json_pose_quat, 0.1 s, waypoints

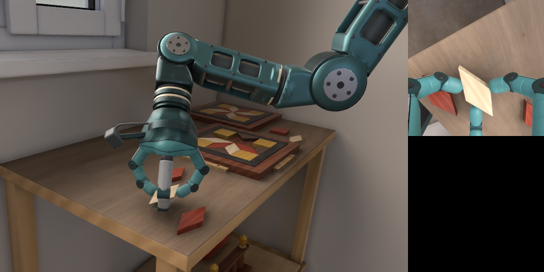R 220 377 16, 0 0 -100, 89 -46 0, 40, tips 0 -28 136, 24 14 136, -24 14 136. Base. Camera -275 598 308, 83 -47 -30, -47 -88 8
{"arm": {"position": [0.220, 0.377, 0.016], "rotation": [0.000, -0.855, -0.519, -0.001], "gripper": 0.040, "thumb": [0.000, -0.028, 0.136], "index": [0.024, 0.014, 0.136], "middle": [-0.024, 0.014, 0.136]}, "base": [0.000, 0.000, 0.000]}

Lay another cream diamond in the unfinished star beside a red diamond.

{"arm": {"position": [0.256, 0.315, 0.035], "rotation": [0.000, -0.902, -0.431, -0.001], "gripper": 0.025, "thumb": [0.000, -0.027, 0.136], "index": [0.023, 0.013, 0.135], "middle": [-0.023, 0.013, 0.135]}}
